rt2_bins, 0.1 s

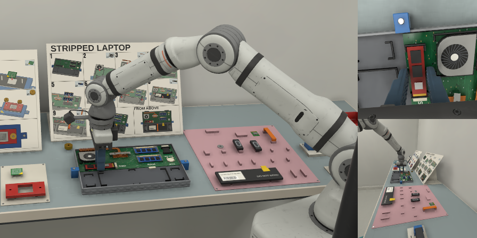R 609 390 29, 0 0 -100, 97 -25 0, 26. Base. Camera -715 975 923, 75 -47 -46, -49 -87 8

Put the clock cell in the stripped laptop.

0 128 125 138 128 128 128 195 128 128 128
